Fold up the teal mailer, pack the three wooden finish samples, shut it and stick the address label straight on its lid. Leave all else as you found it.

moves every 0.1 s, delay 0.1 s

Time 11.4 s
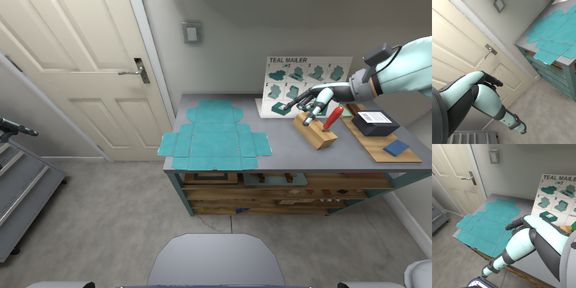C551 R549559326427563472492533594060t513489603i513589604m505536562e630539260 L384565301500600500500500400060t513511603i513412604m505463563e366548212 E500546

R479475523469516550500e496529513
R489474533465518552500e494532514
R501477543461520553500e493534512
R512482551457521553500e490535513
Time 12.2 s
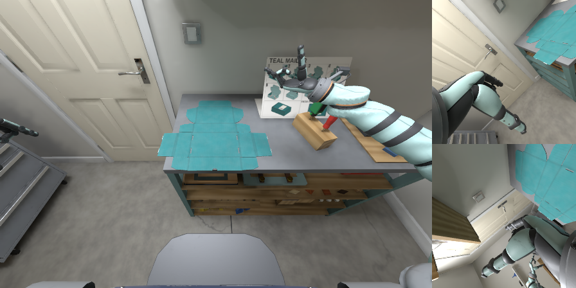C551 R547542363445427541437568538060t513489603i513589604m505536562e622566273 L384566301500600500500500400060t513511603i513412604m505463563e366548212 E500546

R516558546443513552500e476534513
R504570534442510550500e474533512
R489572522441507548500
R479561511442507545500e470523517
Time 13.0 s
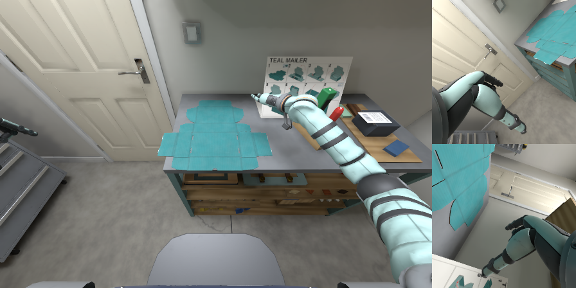C551 R551593388513554583406480528060t513489603i513589604m505536562e602587284 L384565301500600500500500400060t513511603i513412604m505463563e366548211 E500546

R512526484464520515500e488501508
R510521482467519512500e488501507
R509517482471518509500e489501507
R508513482475517507500e490501506
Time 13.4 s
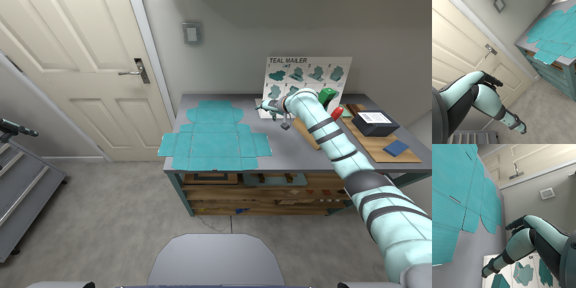C551 R556607381513592537424486564060t513489603i513589604m505536562e597589287 L384566301500600500500500400060t513511603i513412604m505463563e366548212 E500546

R507510483478515505500e491501506
R506506486482513504500e493500506
R505505488486511502500e494500505
R504503490489508501500e494500503
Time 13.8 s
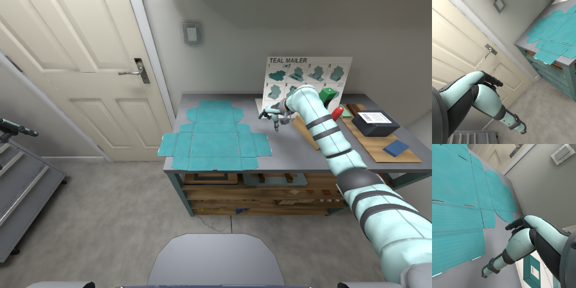C551 R558612373509600502442504581060t513489603i513589604m505536562e593589289 L384565301500600500500500400060t513511603i513412604m505463563e366548212 E500546

R503501492492506501500e496499503
R502500495495504500500e498499502
hold
R501499499500500500500
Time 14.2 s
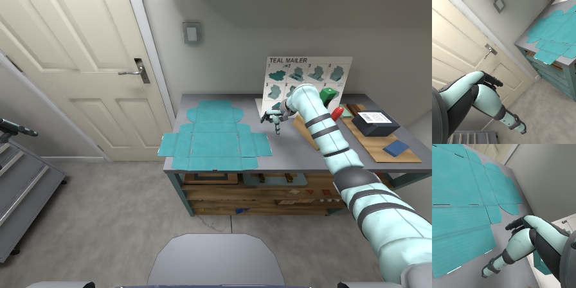C551 R559613369507599488450514585060t513489603i513589604m505536562e592589290 L384565301500600500500500400060t513511603i513412604m505463563e366548212 E500546

hold
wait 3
R501498499
R501497498
hold
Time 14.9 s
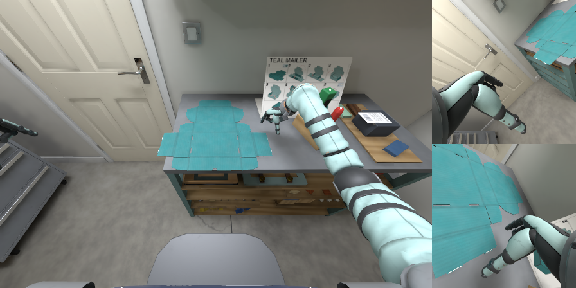C551 R560613369507599488450514585060t513489603i513589604m505536562e592589290 L384565301500600500500500400060t513511603i513412604m505463563e366548211 E500546

hold
hold
L499499499
L493500500501498500500
L484502501503496499500e500515500
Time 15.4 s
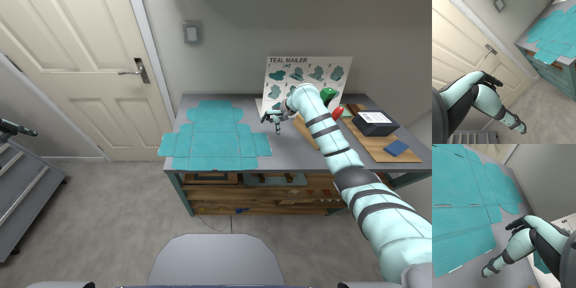C551 R560613369507599488450514585060t513489603i513589604m505536562e592589290 L383566301500600500501500400060t513511603i513412604m505463563e366548211 E500546

Re499500500 L475507502504494499500e501527502
L467514504504493498500e502536504
L465523508504493497500e504543509
L468534513503494496500e507550517
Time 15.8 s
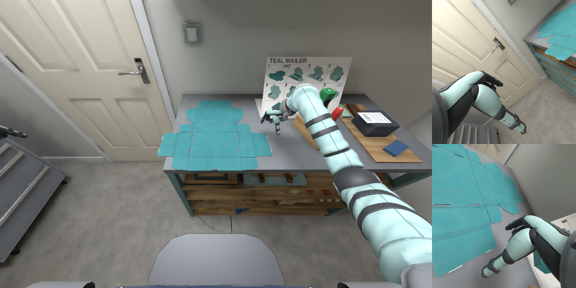C551 R560613369507599488450514585060t513489603i513589604m505536562e592590290 L371571304503600506510505401060t513511603i513412604m505463563e367559212 E500546

L476545520501495494500e511556527
L489554529499498493500e516557538
L508560541497503494500e523556550
L529561553496508495500e530551561
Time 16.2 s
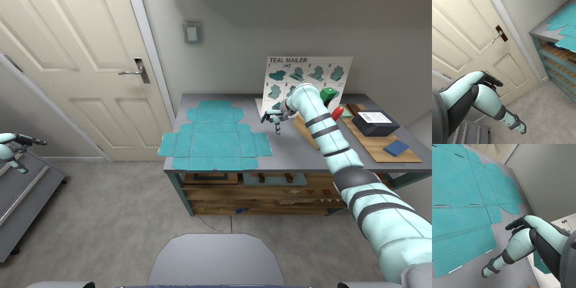C551 R560613369507599488450514585060t513489603i513589604m505536562e592590290 L363592314513599506515504401060t513511603i513412604m505463563e371582223 E500546

L551554562495513496500e537542569
L570544566495517499500e542531573
L582529565496520502500e546518572
L589515560497523505500e549507570
